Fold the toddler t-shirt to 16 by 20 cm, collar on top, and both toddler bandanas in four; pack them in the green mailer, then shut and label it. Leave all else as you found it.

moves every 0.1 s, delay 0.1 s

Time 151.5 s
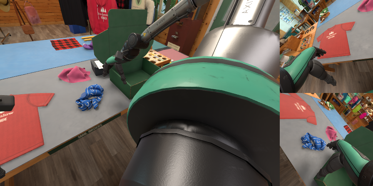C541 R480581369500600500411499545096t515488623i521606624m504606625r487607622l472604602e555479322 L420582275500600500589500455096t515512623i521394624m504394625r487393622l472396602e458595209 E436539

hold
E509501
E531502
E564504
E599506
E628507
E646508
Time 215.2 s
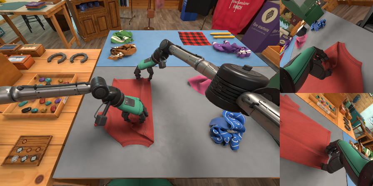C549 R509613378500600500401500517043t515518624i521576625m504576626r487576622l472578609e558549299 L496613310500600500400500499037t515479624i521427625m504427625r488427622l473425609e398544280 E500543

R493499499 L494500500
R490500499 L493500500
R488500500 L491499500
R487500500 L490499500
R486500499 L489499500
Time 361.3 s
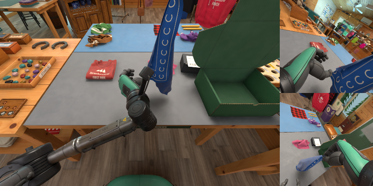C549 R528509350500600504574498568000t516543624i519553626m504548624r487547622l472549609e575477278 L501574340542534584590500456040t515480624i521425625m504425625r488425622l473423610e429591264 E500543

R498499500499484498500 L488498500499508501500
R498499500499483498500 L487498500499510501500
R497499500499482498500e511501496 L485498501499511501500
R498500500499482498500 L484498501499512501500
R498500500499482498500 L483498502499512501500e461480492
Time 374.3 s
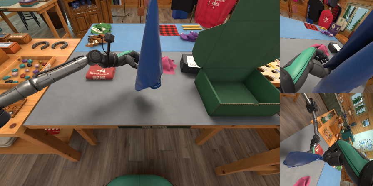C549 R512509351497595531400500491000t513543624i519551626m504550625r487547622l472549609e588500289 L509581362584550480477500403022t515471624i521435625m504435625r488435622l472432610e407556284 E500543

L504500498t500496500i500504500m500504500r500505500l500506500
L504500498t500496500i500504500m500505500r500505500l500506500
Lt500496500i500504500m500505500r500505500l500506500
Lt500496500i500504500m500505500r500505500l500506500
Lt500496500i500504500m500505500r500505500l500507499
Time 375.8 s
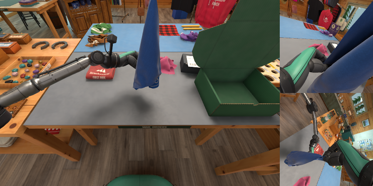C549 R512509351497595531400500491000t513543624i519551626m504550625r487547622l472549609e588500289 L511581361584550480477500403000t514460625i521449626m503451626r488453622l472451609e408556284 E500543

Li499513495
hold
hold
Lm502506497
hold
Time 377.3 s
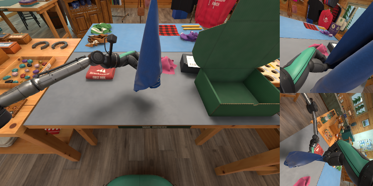C549 R512509351497595531400500491000t513543624i519551626m504550625r487547622l472549609e588500289 L511581361584550480477500403000t515458625i523450625m505451626r488453622l472451609e408556284 E500543

hold
R503500498500501501500 L495498499500500502500
R506501497500502501500 L489496497501500504500
R509502497500503502500 L484494496501499506500
R510503496500503502500 L483494495501499507500
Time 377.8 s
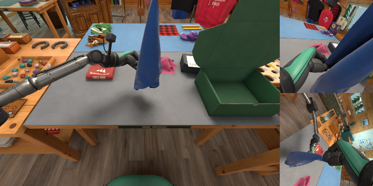C549 R514509350496595531400498494000t513543624i519551626m504550625r487547622l472549609e591501288 L507580360582554481477500403000t515458625i523450625m505451626r488453622l472451609e405554283 E500543

R511503496500503503500 L481493496502499507500
R512504496500504503500e517504491 L481492495502499508500
R513505496500505504500e519504489 L480490494502499508500
R513505495500505504500 L479489492502499509500
R513506494500505504500 L478489492502499510500
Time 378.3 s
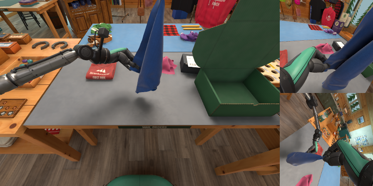C549 R520512348493595532400492501000t513543624i519551626m504550625r487547622l472549609e600504283 L497576358574565484479500402000t515458625i523450625m505451626r488453622l472451609e398547279 E500543

R513507494500505504500 L478487492502499510500
R513507494500505504500 L478486492502498511500
R513508494500505505500 L479485491502498511500
R512508494500506505500 L481483490502498511500
R512509494500506505500 L483483489502499511500
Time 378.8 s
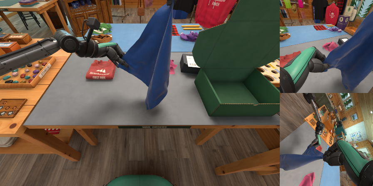C549 R526515346489594533401486509000t514543624i519551626m504550625r487547622l472549609e609509277 L486571354563577489482500402000t515458625i523450626m505451626r488453622l472451609e391540274 E500543

R511509493500506504500 L484482490501499512500e493483494
R510510493499506504500 L485482490501498512500e494483495
R509511493499506504500 L486480489501498512500
R509513494500506504500 L487480488501498512500
R509512493500506504500 L488477488501498511500
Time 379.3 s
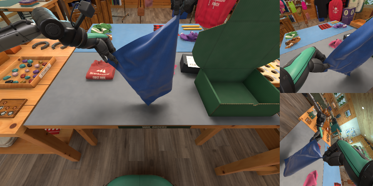C549 R531521343486593533404479520000t514543624i519551626m504550625r487547622l472549609e617513270 L478562349547588493486500401000t515458625i523450626m505452625r488453622l472451609e388532272 E500543

R508512493500506504500 L489477488501498511500
R508513493500506504500 L489477488501498511500
R507513494500505503500 L490477488501498511500t502477491
R506513494500505503500 L492477488501499510500
R505513494500505503500 L493477488501499510500
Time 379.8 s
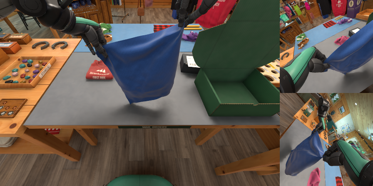C549 R534527340484592535408473529000t514543624i519552626m504550625r487547622l472549609e622518263 L472551343530595497490500401000t515457625i523450626m505452625r488453622l472451609e388526271 E500543

R505513494500505503500 L494478489501499509500
R505511495500505503500 L495479489501498509500
R504510495500504503500 L496481490500498508500
R503510495500503503500 L497482491500499508500e504485503
R502510496500503502500 L498484492500499506500e505486503
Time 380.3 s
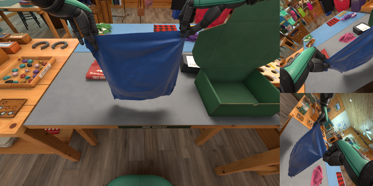C549 R537534337481591537413467537000t514543624i519552626m504550625r487547622l472549609e626521257 L468540338514599499492500400000t515457625i523449626m505451625r488453622l472451609e390520272 E500543

R501508496500503502500 L498486493501499505500
R501504498 L499492496
R501501499 L499496498500500502500
hold
hold
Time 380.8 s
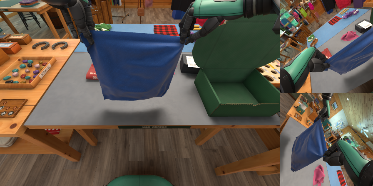C549 R537536336481591537415466539000t514543624i519552626m504550625r487547622l472549609e626522255 L468536336509600500493500400000t515457625i523449626m505451625r488453622l472451609e391518273 E500543

hold
hold
hold
hold
hold
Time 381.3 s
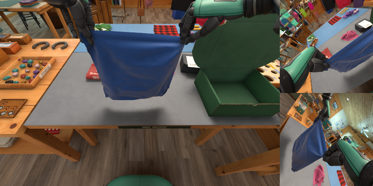C549 R537536336481591537415466539000t514543624i519552626m504550625r487547622l472549609e626522255 L468536336509600499493500400000t516457625i523449626m505451625r488453622l472451609e391518273 E500543

hold
hold
hold
hold
hold
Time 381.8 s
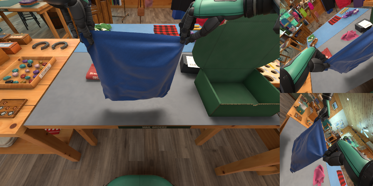C549 R537536336481591537415466539000t514543624i519552626m504550625r487547622l472549609e626522255 L468536336509600499493500400000t516457625i523449626m505451625r488453622l472451609e391518273 E500543

hold
hold
hold
hold
hold
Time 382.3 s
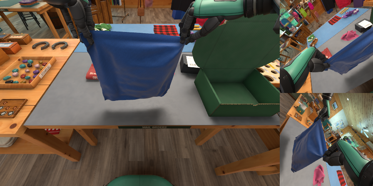C549 R537536336481591537415466539000t514543624i519552626m504550625r487547622l472549609e626522255 L468536336509600499493500400000t516457625i523449626m505451625r488453622l472451609e391518273 E500543

hold
hold
hold
hold
hold
hold
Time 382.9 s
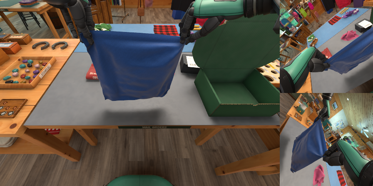C549 R537536336481591537415466539000t514543624i519552626m504550625r487547622l472549609e626522255 L468536336509600499493500400000t516457625i523449626m505451625r488453622l472451609e391518273 E500543

hold
R501500497 L500500497
R501500493 L500500494
R501500490 L499500491
R501500490 L499500489
R501500489 L499500489
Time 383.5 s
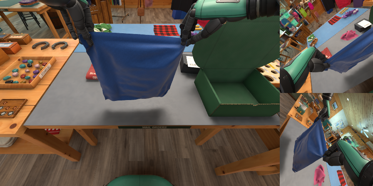C549 R537536333481591538415466539000t514543624i519552626m504550625r487547622l472549609e627523252 L468536333509600500493500400000t516457625i523449626m505451625r488453622l472451609e390518272 E500543

R501500489 L500501489
R501500489 L500501489
R501501489 L500501488
R501501488 L499502488
R501502488 L499502488
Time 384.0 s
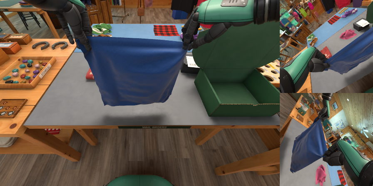C549 R537537327481591538415465539000t514543624i519552626m504550625r487547622l472549609e629523248 L468537327509600500493500400000t516457625i523449626m505451625r488453622l472451609e388518270 E500543

R501502488 L499503488
R501502489 L500503488
R501502489 L500504489
R501503489 L499504489
R501503489 L499504490
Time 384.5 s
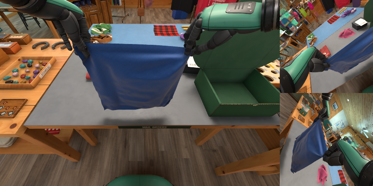C549 R537538321481591538415466539000t514543624i519552626m504550626r487547622l472549609e630525244 L467539321509600500493500400000t516457625i523449626m505451625r488453622l472451609e386519267 E500543

R501504490 L499504490
R501506491 L500506490
R500508491 L500508491
R500510493 L500510493
R501512496 L499512496
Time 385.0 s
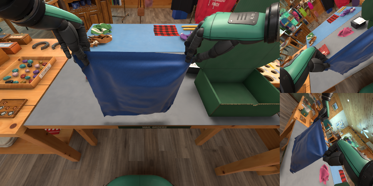C549 R537541317481591538415465539000t514543624i519552626m504550626r487547622l472549609e631526239 L468542317509600500493500400000t516457625i523449626m505451625r488453622l472451609e384520265 E500543

R501514502 L500513502
R501514509 L500513510
R501515519 L500514519
R501516526 L499516526
R500517530 L499517530e504505508
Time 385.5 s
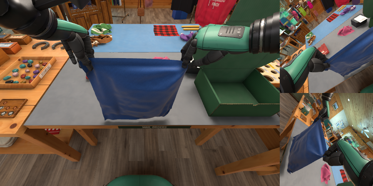C549 R538549325481591537415466539000t514543624i519552626m504550626r487547622l472549609e630527243 L468550325508600499493499400000t516457625i523449626m505451625r488453622l472451609e385523266 E500543

R500517532e495497522 L499517532e504505509
R500518532 L499517532e506504510
R501517530 L500517530
R501519528 L500518529
R501519528 L500519528
